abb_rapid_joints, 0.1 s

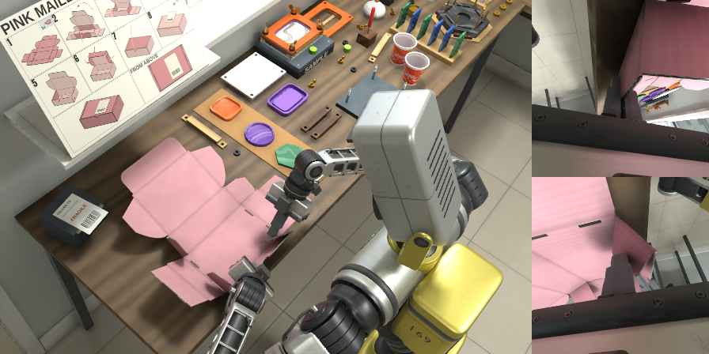R joints 40 34 -57 113 70 -73 149, 364 -14 55, -2 57 -82, -100 -4 0, 0. L joints 28 63 -68 135 32 -40 160, 330 94 42, 41 -59 -70, 87 4 48, 3. Torso joints 369. Base. Camera -56 622 1303, 35 -48 -80, -74 -67 8
T_ROB_R: MoveAbsJ [39.6,34.0,-57.3,112.6,69.8,-73.2,148.9], vmax, fine, tool0;
T_ROB_R: g_MoveTo 0.0;
T_ROB_L: MoveAbsJ [28.2,62.5,-68.1,134.8,31.5,-40.2,159.6], vmax, fine, tool0;
T_ROB_L: g_MoveTo 2.6;
Set_torso [369.2];
Set_base [0.0,0.0,0.0];

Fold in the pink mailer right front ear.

T_ROB_R: MoveAbsJ [39.1,33.5,-57.7,113.1,68.8,-72.8,149.7], vmax, fine, tool0;
T_ROB_L: MoveAbsJ [28.4,62.4,-68.2,134.7,31.8,-40.1,159.3], vmax, fine, tool0;
T_ROB_L: g_MoveTo 0.0;
Set_base [-0.1,-0.1,0.0];
